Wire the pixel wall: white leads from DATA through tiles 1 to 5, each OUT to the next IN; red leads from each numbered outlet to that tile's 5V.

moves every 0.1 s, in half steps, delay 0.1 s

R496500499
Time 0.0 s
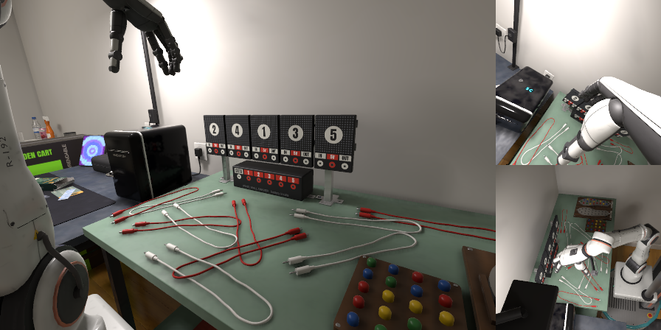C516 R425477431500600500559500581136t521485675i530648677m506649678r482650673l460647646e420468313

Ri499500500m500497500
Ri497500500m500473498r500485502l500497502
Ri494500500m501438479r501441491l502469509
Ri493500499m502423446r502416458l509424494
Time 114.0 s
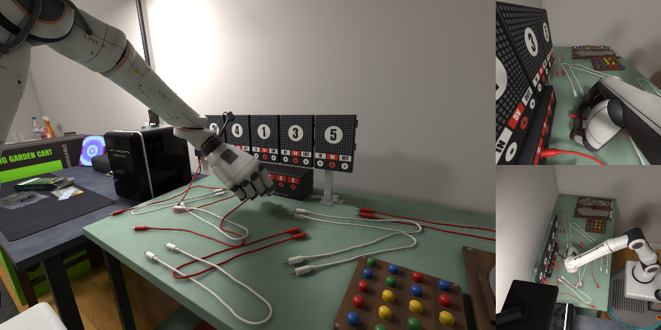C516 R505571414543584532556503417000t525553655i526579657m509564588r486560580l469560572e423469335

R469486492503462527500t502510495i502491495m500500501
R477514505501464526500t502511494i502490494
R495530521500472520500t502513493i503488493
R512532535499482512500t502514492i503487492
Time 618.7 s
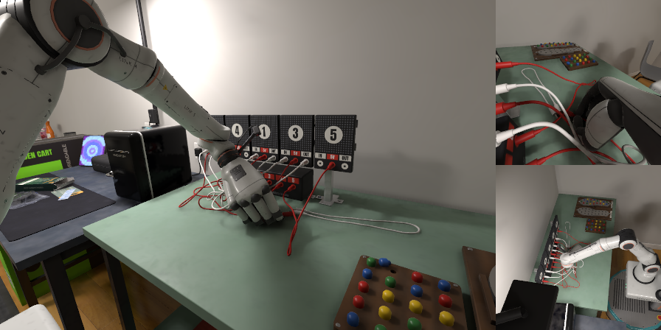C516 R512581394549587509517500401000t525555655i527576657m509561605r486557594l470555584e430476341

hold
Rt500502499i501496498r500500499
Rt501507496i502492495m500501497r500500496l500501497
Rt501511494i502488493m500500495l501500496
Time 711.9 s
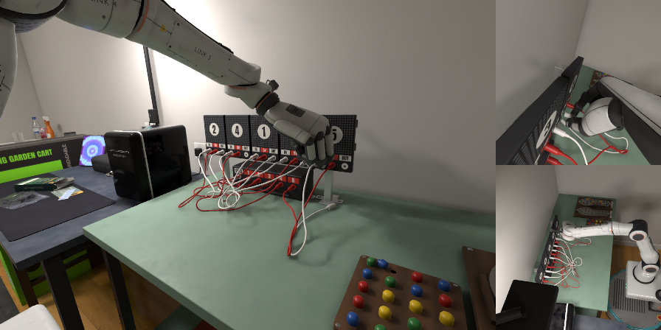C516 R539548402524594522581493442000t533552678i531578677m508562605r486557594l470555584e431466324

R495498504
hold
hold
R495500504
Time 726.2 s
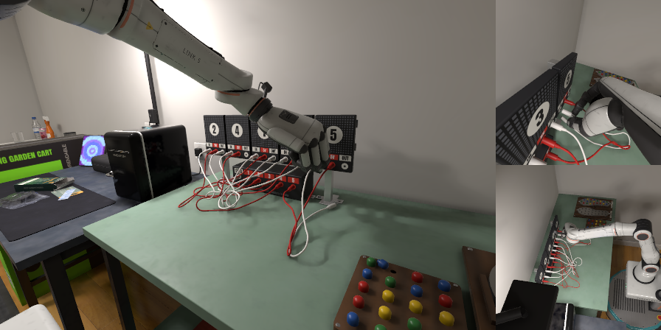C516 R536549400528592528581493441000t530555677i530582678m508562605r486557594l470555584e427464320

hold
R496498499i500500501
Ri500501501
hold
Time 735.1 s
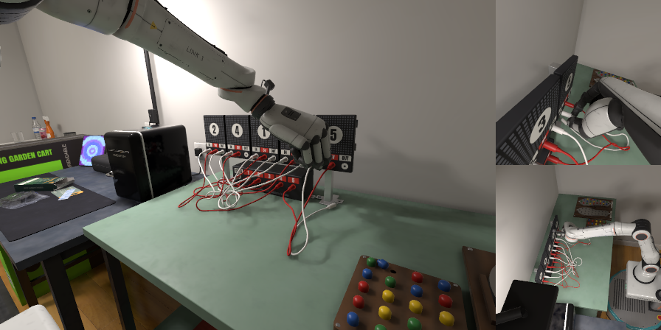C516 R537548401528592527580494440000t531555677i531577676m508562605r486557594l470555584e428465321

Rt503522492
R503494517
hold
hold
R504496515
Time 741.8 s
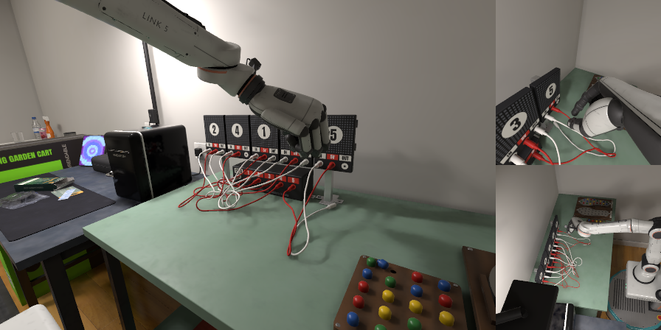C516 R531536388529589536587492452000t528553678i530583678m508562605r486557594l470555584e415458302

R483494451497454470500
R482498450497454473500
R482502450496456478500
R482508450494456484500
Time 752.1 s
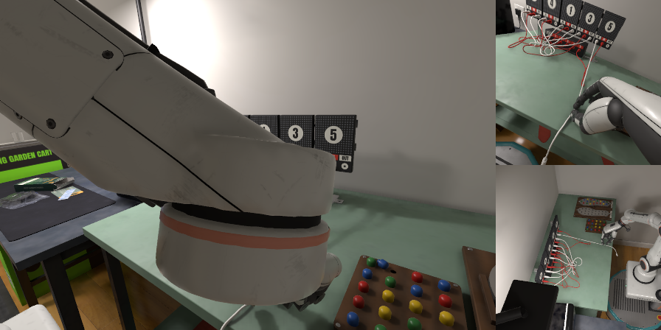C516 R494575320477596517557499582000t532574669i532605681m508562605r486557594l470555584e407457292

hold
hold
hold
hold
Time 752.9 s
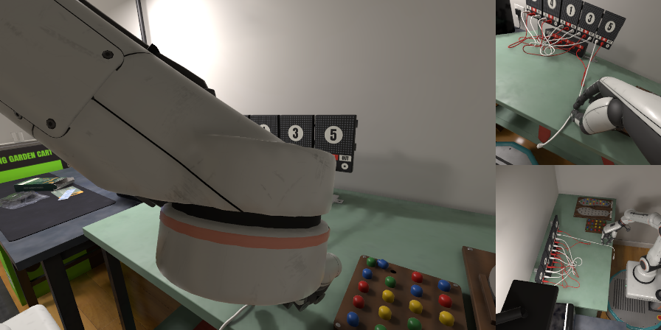C516 R494575320477596517557499582000t532574669i532605681m508562605r486557594l470555584e407457292

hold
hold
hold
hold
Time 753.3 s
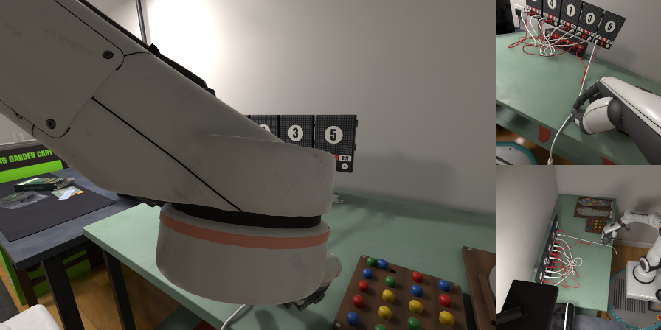C516 R494575320477596517557499582000t532574669i532605681m508562605r486557594l470555584e407457292

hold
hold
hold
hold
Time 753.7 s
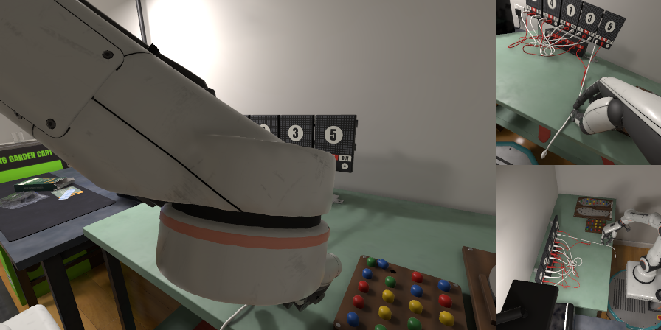C516 R494575320477596517557499582000t532574669i532605681m508562605r486557594l470555584e407457292

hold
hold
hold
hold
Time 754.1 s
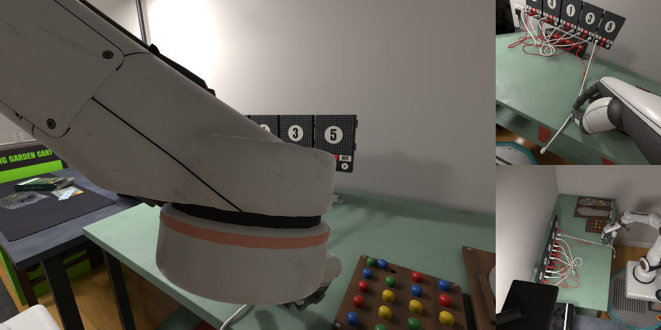C516 R494575320477596517557499582000t532574669i532605681m508562605r486557594l470555584e407457292

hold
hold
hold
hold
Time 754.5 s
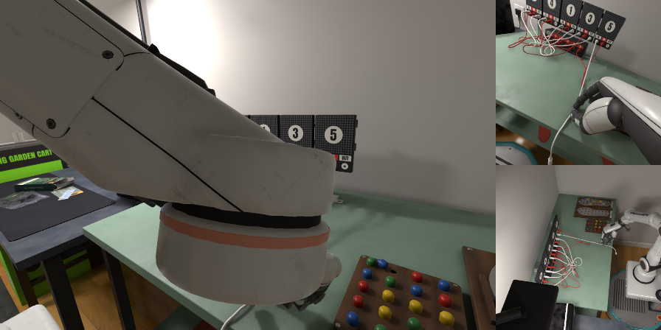C516 R494575320477596517557499582000t532574669i532605681m508562605r486557594l470555584e407457292

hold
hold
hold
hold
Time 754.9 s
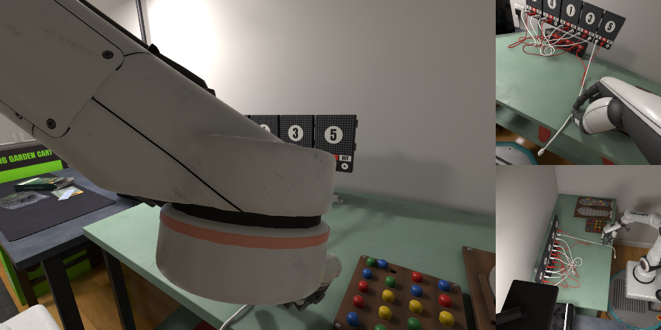C516 R494575320477596517557499582000t532574669i532605681m508562605r486557594l470555584e407457292

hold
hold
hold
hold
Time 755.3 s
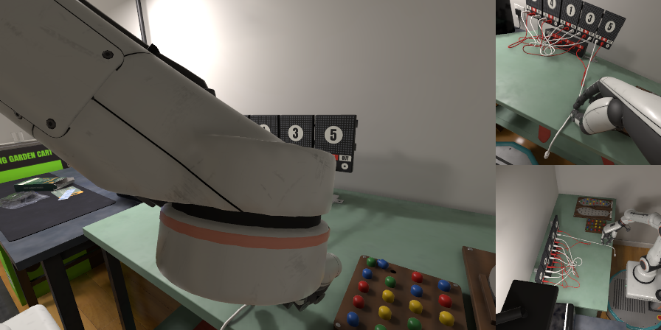C516 R494575320477596517557499582000t532574669i532605681m508562605r486557594l470555584e407457292

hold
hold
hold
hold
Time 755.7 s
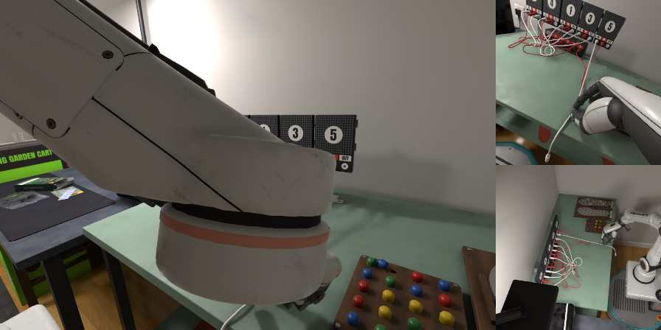C516 R494575320477596517557499582000t532574669i532605681m508562605r486557594l470555584e407457292

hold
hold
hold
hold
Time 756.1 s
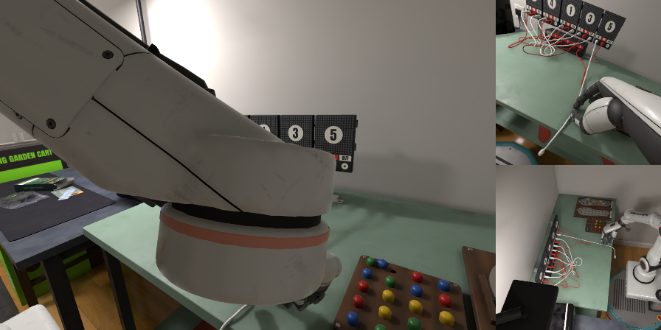C516 R494575320477596517557499582000t532574669i532605681m508562605r486557594l470555584e407457292

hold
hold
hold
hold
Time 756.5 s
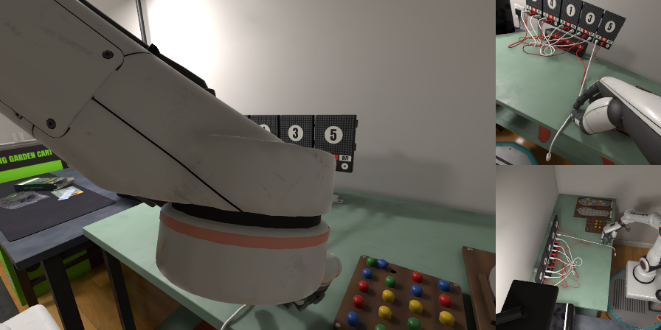C516 R494575320477596517557499582000t532574669i532605681m508562605r486557594l470555584e407457292

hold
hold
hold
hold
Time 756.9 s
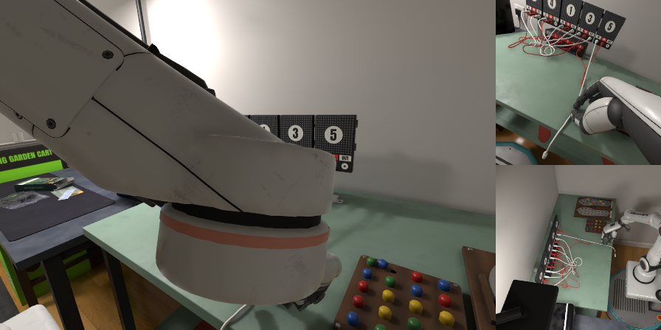C516 R494575320477596517557499582000t532574669i532605681m508562605r486557594l470555584e407457292

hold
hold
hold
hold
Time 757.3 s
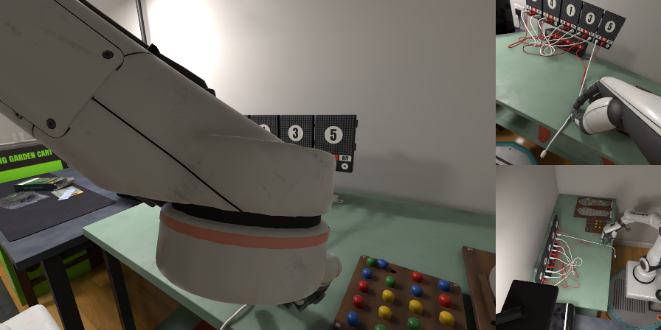C516 R494575320477596517557499582000t532574669i532605681m508562605r486557594l470555584e407457292

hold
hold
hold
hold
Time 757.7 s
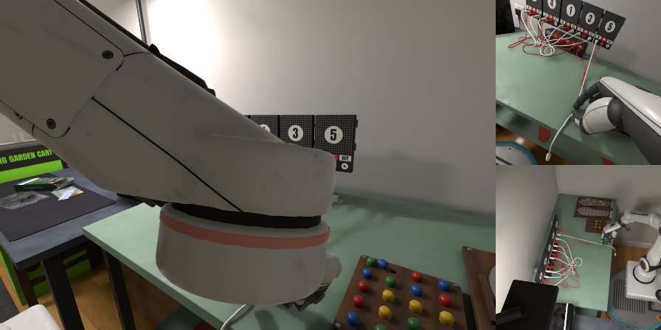C516 R494575320477596517557499582000t532574669i532605681m508562605r486557594l470555584e407457292

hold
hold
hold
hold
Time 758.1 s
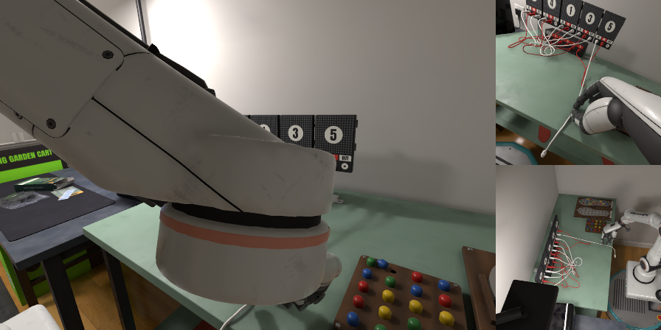C516 R494575320477596517557499582000t532574669i532605681m508562605r486557594l470555584e407457292

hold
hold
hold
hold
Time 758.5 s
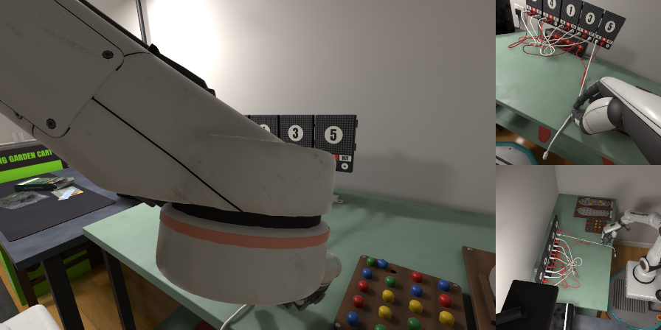C516 R494575320477596517557499582000t532574669i532605681m508562605r486557594l470555584e407457292

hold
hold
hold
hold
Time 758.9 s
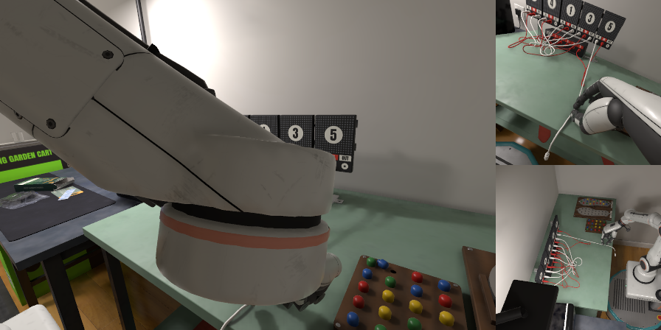C516 R494575320477596517557499582000t532574669i532605681m508562605r486557594l470555584e407457292

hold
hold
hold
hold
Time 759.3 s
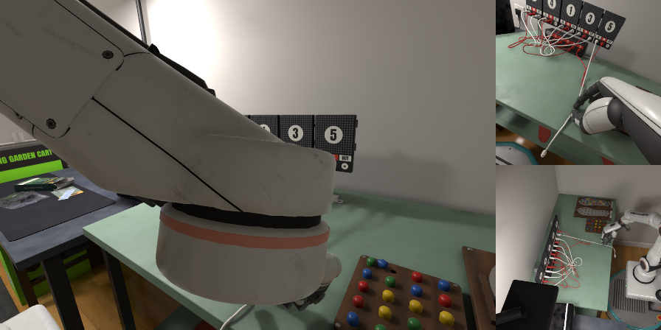C516 R494575320477596517557499582000t532574669i532605681m508562605r486557594l470555584e407457292

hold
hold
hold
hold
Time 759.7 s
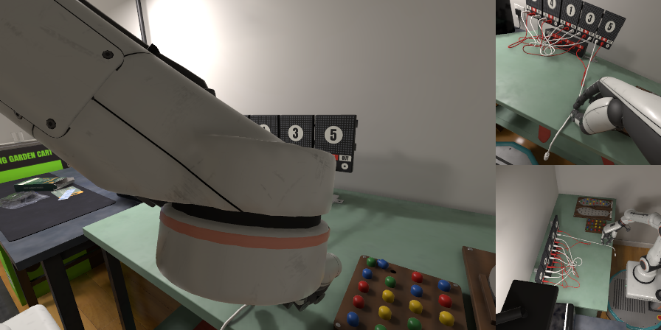C516 R494575320477596517557499582000t532574669i532605681m508562605r486557594l470555584e407457292

R496502502496496502500
R498498506496492502500
R506492509496488502500
R511486508498484503500
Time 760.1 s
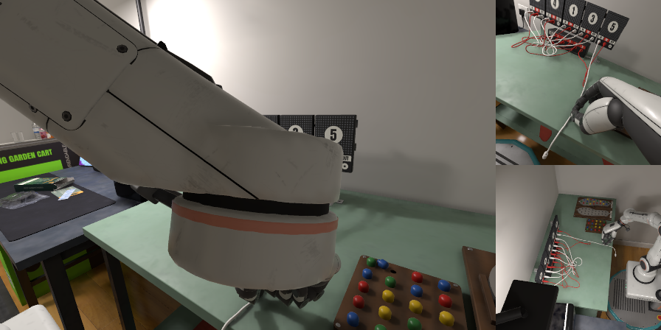C516 R494574321475596515553501585000t532574669i530591679m508562605r486557594l470555584e408457292

R514490500498478503500
R514498490500474503500
R514500483502472504500
R514500480502470504500
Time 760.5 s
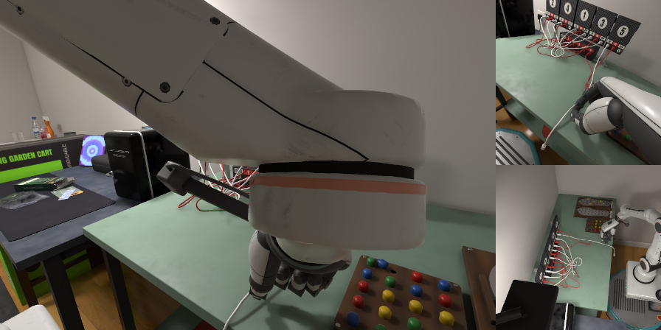C516 R497572320471595510538502593000t532574670i530591679m508562605r486557594l470555584e416458291

R513502482499470504500
R512504484499470504500
R508506486501470506500
R503510490501470506500
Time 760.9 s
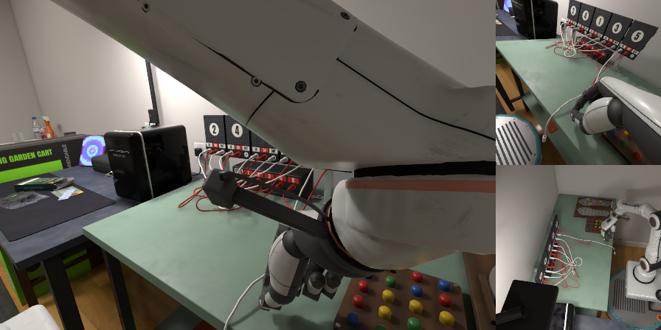C516 R500572315467594503515502599000t532574670i530591679m508562605r486557594l470555584e428460290

R495514494499470504500
R488518496499470504500
R483518500499472504500
R479518505499474504500
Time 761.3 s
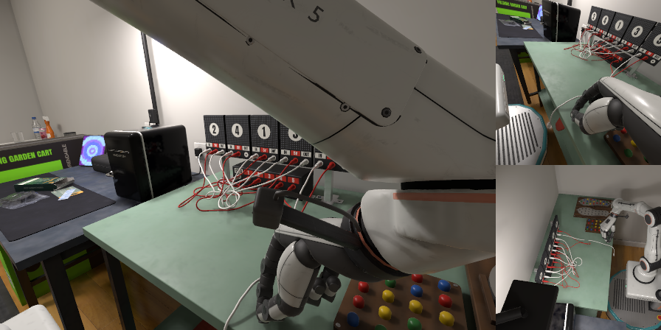C516 R499575313464593495492502600000t532574670i530591679m508562605r486557594l470555584e437462290

R473512513500480503500
R463512520498482503500i499500500
R459510527498486503500i499502500
R456512530498486503500i499505501
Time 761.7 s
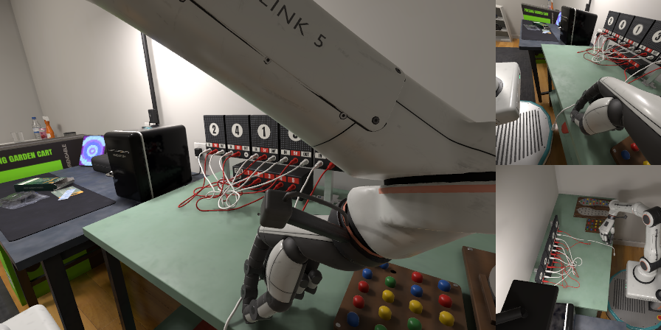C516 R494575316463592490477502597000t532572670i529587677m508562605r486557594l470555584e439463292

R458512531498488503500i500507502
R458510531498488503500i501510503
R456512530499488504500i502511503
R455512532499488504500i503512503
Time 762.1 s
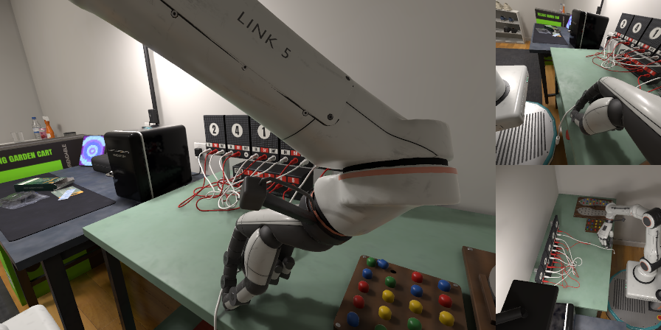C516 R487575321463592486469502595000t532572670i529588677m508562605r486557594l470555584e437462295

R455512532498490503500i503512503
R456512530499494502500
R457512529499498502500i501511503
R457512529i498510503
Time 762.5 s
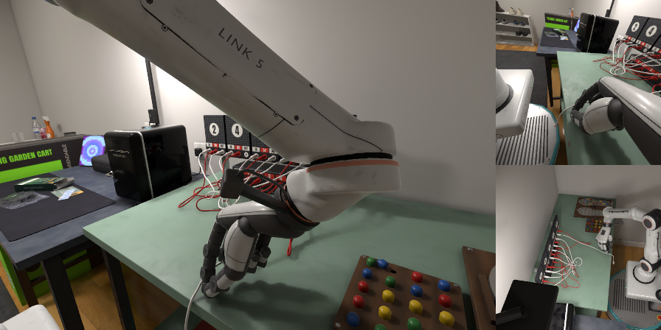C516 R479575327462591483461501592000t532573670i532590678m508562605r486557594l470555584e434461297

R456512530498500499500i496510502
R456512530i495510502
R456512530500500500500i496512501
R456514530500500500500i498514502
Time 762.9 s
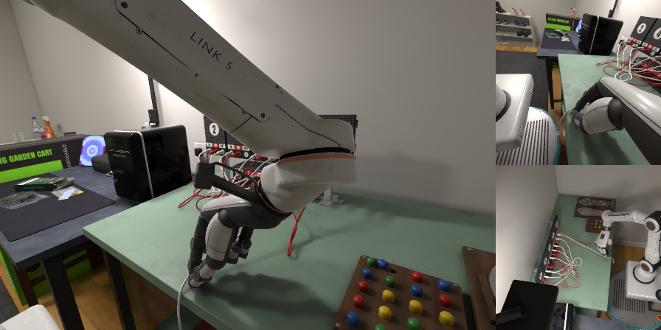C516 R472575332462591482460502592000t532572670i528588678m508562605r486557594l470555584e428460297

R455514529i502515502
R455512529498498499500i506516503
R455514529i506515503
R457512529i506510503
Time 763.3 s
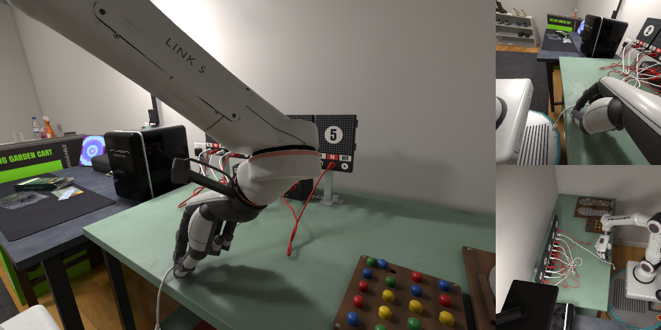C516 R463575338462591482459501591000t532574670i529592678m508562605r486557594l470555584e423459298

R465512522i504504502
R474510516i500499502
R481510509i496496501
Ri495496500
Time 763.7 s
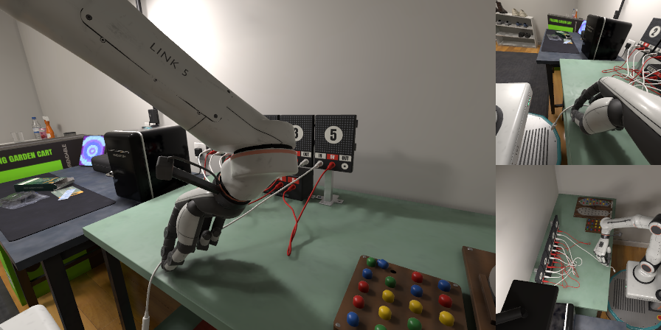C516 R457576343462591481459501591000t532574670i534591679m508562605r486557594l470555584e420458297

Ri495499499
R497512500498500499500i496501498
Ri496503498
Ri497504498
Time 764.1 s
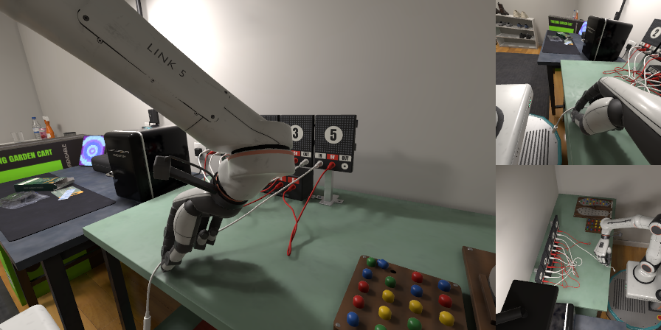C516 R456575343462590481458501591000t531572670i528589677m508562605r486557594l470555584e419458297

Ri500504500
Ri503503503
Ri504496502
Ri503493501
